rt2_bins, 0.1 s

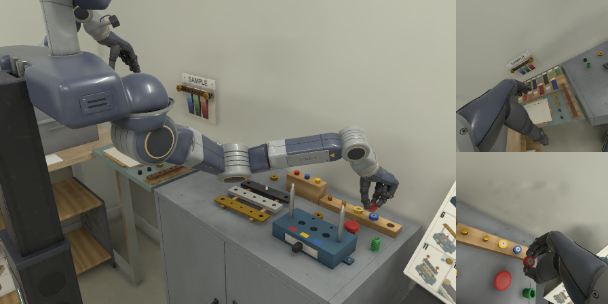R 637 -426 1000, 1 -1 -100, 97 -25 1, 19, tips 15 28 124, 24 62 125, 6 64 125, -11 43 56, -22 42 51. L 323 330 1303, 0 -1 -100, -97 -26 0, 96, tips 15 12 123, 21 -106 124, 4 -106 125, -13 -107 122, -28 -104 102. Base. Camera -254 -840 1555, 61 69 -40, 74 -67 -2

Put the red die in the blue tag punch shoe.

0 115 139 128 128 128 128 243 128 128 128 128 128 128 128 128 128 128 128 128 128 128 128 128 128 128 128 128 128 0 128 128 128 128 128 128 128 128 128 128 128 128 128 128 128 128 128 128
